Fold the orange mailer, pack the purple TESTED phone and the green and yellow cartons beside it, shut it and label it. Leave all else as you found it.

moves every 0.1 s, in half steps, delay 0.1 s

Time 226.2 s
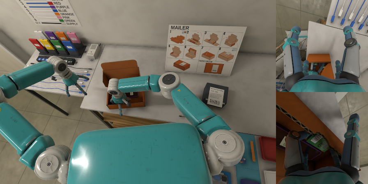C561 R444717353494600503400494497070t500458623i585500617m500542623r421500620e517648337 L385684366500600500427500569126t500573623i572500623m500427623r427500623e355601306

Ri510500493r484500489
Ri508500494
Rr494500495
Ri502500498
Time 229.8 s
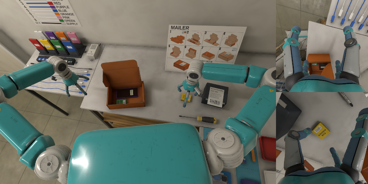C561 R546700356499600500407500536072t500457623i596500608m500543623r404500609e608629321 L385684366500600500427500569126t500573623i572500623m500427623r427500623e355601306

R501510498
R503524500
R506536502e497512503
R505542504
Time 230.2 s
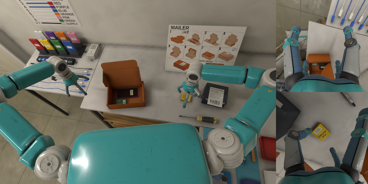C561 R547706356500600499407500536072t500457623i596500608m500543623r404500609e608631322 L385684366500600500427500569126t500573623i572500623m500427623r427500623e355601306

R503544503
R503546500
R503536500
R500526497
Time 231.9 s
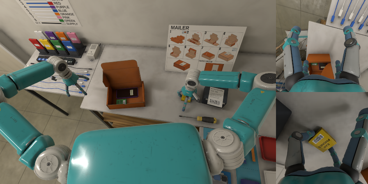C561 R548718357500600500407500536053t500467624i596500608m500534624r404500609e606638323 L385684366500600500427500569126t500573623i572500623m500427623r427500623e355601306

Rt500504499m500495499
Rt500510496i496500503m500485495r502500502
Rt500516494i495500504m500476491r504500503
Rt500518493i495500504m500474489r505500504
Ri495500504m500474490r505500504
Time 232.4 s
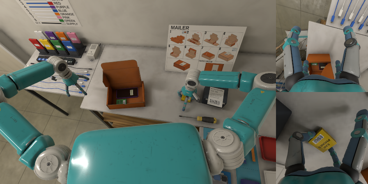C561 R548718357500600500407500536050t500469623i592500612m500532623r407500611e606638323 L385684366500600500427500569126t500573623i572500623m500427623r427500623e355601306

Ri495500504r505500504
Ri495500504r505500504
Ri494500504r506500504
Ri494500504r506500504
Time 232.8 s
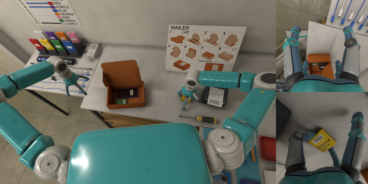C561 R548718357500600500407500536050t500469623i587500616m500532623r413500615e606638323 L385684366500600500427500569126t500573623i572500623m500427623r427500623e355601306

Ri494500504r506500503
Ri494500503r506500503
Rr506500503
hold
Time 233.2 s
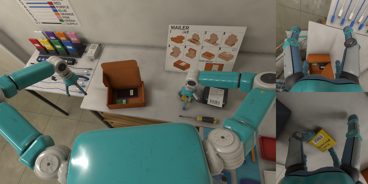C561 R548718357500600500407500536050t500469623i580500620m500532623r420500619e606638323 L385684366500600500427500569126t500573623i572500623m500427623r427500623e355601306

Ri496500502r504500502
hold
Rr503500502
hold
R498494499
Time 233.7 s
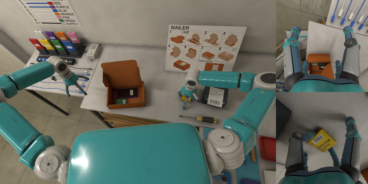C561 R548718357500600500407500536050t500469623i576500622m500532623r424500621e606638323 L385684366500600500427500569126t500573623i572500623m500427623r427500623e355601306

R498488499
R501480498
R501472498
R501464498
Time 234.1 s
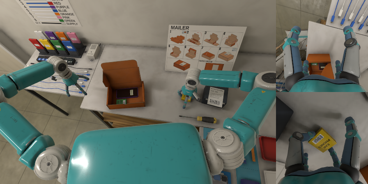C561 R548715357500600500407500536050t500469623i576500622m500532623r425500622e607636322 L385684366500600500427500569126t500573623i572500623m500427623r427500623e355601306

R500460500
R498462499
R500468497
R500478500
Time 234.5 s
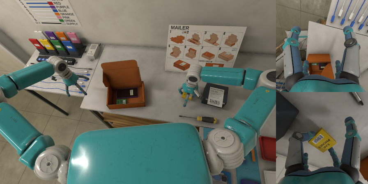C561 R547707357500600500407500536050t500469623i576500622m500532623r425500622e608633322 L385684366500600500427500569126t500573623i572500623m500427623r427500623e355601306

R500488500
hold
hold
hold
R496482492
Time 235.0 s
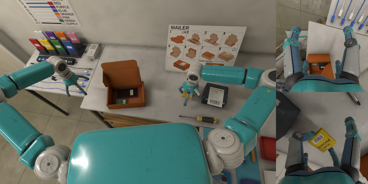C561 R547706357500600500407500536050t500469623i576500622m500532623r425500622e608632321 L385684366500600500427500569126t500573623i572500623m500427623r427500623e355601306

R489464485
R471446476501498498500
R453436466500496500500
R430454463500490500500e464482535
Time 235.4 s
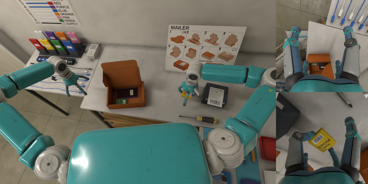C561 R543698353500600500406500535049t500469623i576500622m500532623r425500622e606628323 L385684366500600500427500569126t500573623i572500623m500427623r427500623e355601306

R412480462500486500500
R404494462500486500500
R403498464500486500500
R401500465499484502500
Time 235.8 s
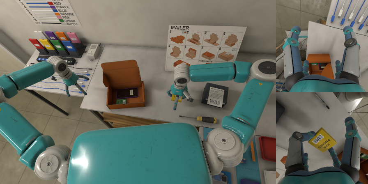C561 R524694345500600500403500526049t500469623i576500622m500532623r425500622e592629334 L385684366500600500427500569126t500573623i572500623m500427623r427500623e355601306

R402502468499484502500
R402500474500486500500
R400500477500486500500
R398500486502486501500e393506529
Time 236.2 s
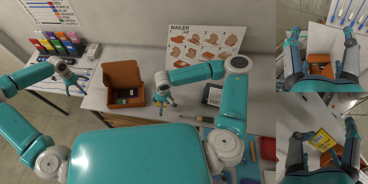C561 R502695339500600500401500514049t500469623i576500622m500532623r425500622e571633344 L385684366500600500427500569126t500573623i572500623m500427623r427500623e355601306

R397500490502484501500
R397500496500484500500
R398500501500486500500
R408500520502488501500
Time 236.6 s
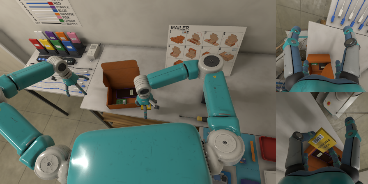C561 R480695337500600499400500503049t500469623i576500622m500532623r425500622e548634347 L385684366500600500427500569126t500573623i572500623m500427623r427500623e355601306

R420500540503490503500
R448500553
R473500555
R489500545504500501500
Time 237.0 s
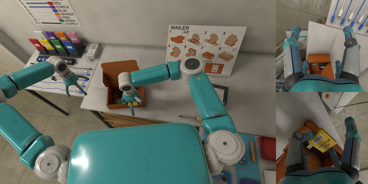C561 R465696347500600500400500497049t500469623i576500622m500532623r425500622e537635346 L385684366500600500427500569126t500573623i572500623m500427623r427500623e355601306

R493498533
R497498516
hold
hold
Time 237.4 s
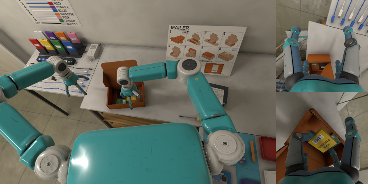C561 R464696353500600502400500497049t500469623i576500622m500532623r425500622e536635346 L385684366500600500427500569126t500573623i572500623m500427623r427500623e355601306

hold
R500512500
R500528500
R500542500503500500500
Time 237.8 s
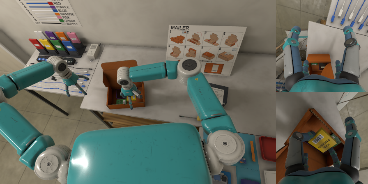C561 R464698353500600502400500497049t500469623i576500622m500532623r425500622e536637345 L385684366500600500427500569126t500573623i572500623m500427623r427500623e355601306

R503550500e497520497
R503554500
R501554498
R500544497
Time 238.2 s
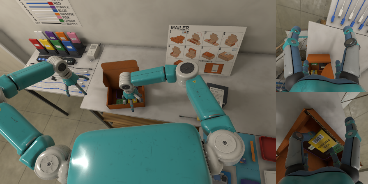C561 R464710353500600503400500497049t500469623i576500622m500532623r425500622e535643344 L385684366500600500427500569126t500573623i572500623m500427623r427500623e355601306

R500530500
R500518500
R501510498
R500504497
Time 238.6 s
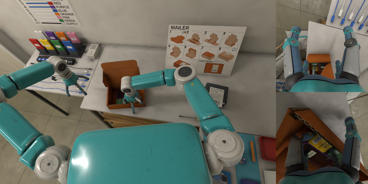C561 R464717354500600503400500497049t500469623i576500622m500532623r424500622e534646344 L385684366500600500427500569126t500573623i572500623m500427623r427500623e355601306

hold
hold
Rt500514496m500481494
Rt500505499m500493499r501500500
Rt500499500m500501500r501500500
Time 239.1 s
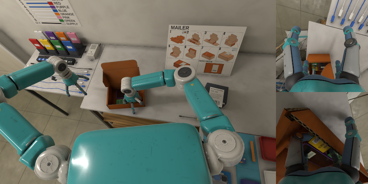C561 R464717353500600504400500497050t500468623i576500622m500532623r423500621e534646344 L385684366500600500427500569126t500573623i572500623m500427623r427500623e355601306

Rt500498500m500502500r500500501
Rt500497500m500503500r500500501
Rt500496500m500503500
Rm500503500
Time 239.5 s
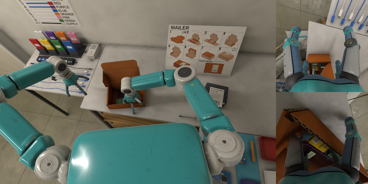C561 R464717353500600504400500497057t500465623i576500622m500535623r423500622e534646344 L385684365500600500427500569126t500573623i572500623m500427623r427500623e355601306

Rr502500500
hold
hold
Rr501500500
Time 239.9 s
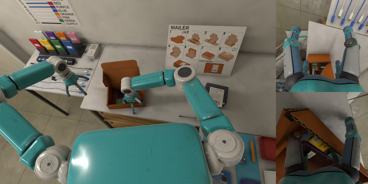C561 R464717353500600504400500498060t500463623i576500622m500537623r423500621e534646344 L385684366500600500427500569126t500573623i572500623m500427623r427500623e355601306

hold
Rt500499499
R501500498500498500500
R501496498t500498499
R501484498t500498500m500501499
R500466500r502500501
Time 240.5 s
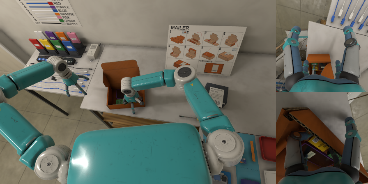C561 R464717353500600504400500497061t500463622i576500622m500537623r423500621e534646344 L385684366500600500427500569126t500573623i572500623m500427623r427500623e355601306

R500438500497500500500r500500501
R500416497497502500500
R500408490497506500500i509500495m500500501r491500495
R498414483497514500500t500500501i513500493r490500494
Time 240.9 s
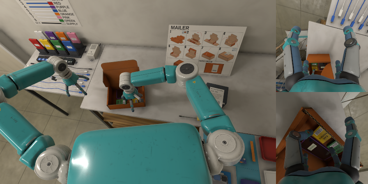C561 R464703353500600502400500498062t500462622i576500622m500538622r423500622e536638345 L385684366500600500427500569126t500573623i572500623m500427623r427500623e355601306

R499432473497522500500i516500490m500500501r489500494e500460503
R500452466498530499500r489500492
R498464465498532499500i508500494r490500492
R498470465497532500500i506500494r492500494
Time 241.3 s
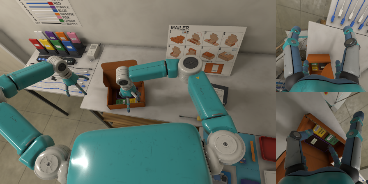C561 R464690347500600501401500516063t500462623i590500614m500538623r411500614e536631346 L385684366500600500427500569126t500573623i572500623m500427623r427500623e355601306

R499474470500528500500
R500478474500522500500i503500497r497500498
R500484482500514500500i502500498
R500488487498510499500
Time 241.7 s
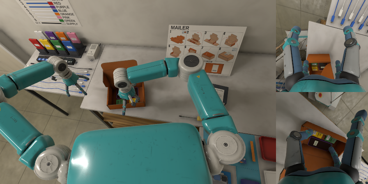C561 R463685341500600501406500535063t500462623i592500612m500538623r404500609e536629346 L385684366500600500427500569126t500573623i572500623m500427623r427500623e355601306

Ri502500498
Ri502500498
hold
hold
Rt500498501i503500498m500502501r501500501
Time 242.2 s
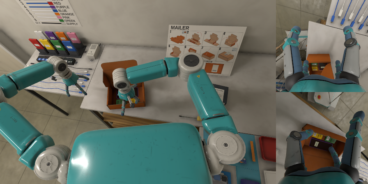C561 R463684340500600500407500538063t500462623i590500614m500538623r404500609e536628346 L385684366500600500427500569126t500573623i572500623m500427623r427500623e355601306

Rt500490502i498500501m500510502r507500505
Rt500479502i490500506m500522502r515500510
Rt500469500i484500509m500530500r520500513
Rt500477499i485500508m500526498r517500510
